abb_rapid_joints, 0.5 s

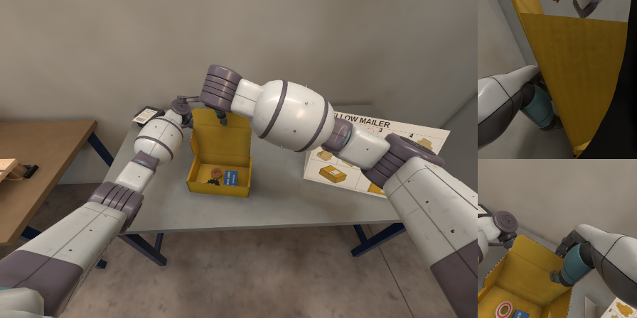R joints 81 21 -69 111 21 -97 73, 707 86 1092, 23 0 -97, 97 -3 23, 30, tips 22 32 153, 29 84 154, 6 83 155. L joints 59 19 -25 58 89 -93 -65, 740 115 866, -30 -33 -89, -13 94 -31, 55, tips 21 -20 153, 30 -96 155, 6 -96 154. Torso joints 525. Base. Head 3 49. Camera 159 4 1497, 65 4 -76, 6 -100 0
T_ROB_R: MoveAbsJ [81.1,20.7,-69.2,111.3,20.6,-97.3,73.1], vmax, fine, tool0;
T_ROB_R: g_MoveTo 30.4;
T_ROB_R: Set_thumb [21.6,32.4,153.0];
T_ROB_R: Set_index [29.5,83.7,154.3];
T_ROB_R: Set_middle [5.6,82.7,154.7];
T_ROB_L: MoveAbsJ [59.0,19.0,-25.0,57.9,88.5,-93.3,-65.1], vmax, fine, tool0;
T_ROB_L: g_MoveTo 55.3;
T_ROB_L: Set_thumb [21.5,-20.0,153.3];
T_ROB_L: Set_index [29.9,-95.6,154.7];
T_ROB_L: Set_middle [5.6,-95.7,154.3];
Set_torso [525.2];
Set_base [0.0,0.0,0.0];
Set_head [3.5,49.2];

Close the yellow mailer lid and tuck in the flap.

T_ROB_R: MoveAbsJ [81.0,20.7,-69.2,111.4,20.6,-97.2,73.1], vmax, fine, tool0;
T_ROB_R: g_MoveTo 15.5;
T_ROB_R: Set_thumb [21.7,39.0,153.1];
T_ROB_R: Set_index [29.4,75.9,154.3];
T_ROB_R: Set_middle [5.6,73.2,154.1];
T_ROB_L: Set_thumb [21.2,-19.6,153.3];
T_ROB_L: Set_index [29.9,-95.0,154.7];
T_ROB_L: Set_middle [5.8,-95.3,154.2];
Set_base [-0.2,0.0,0.0];
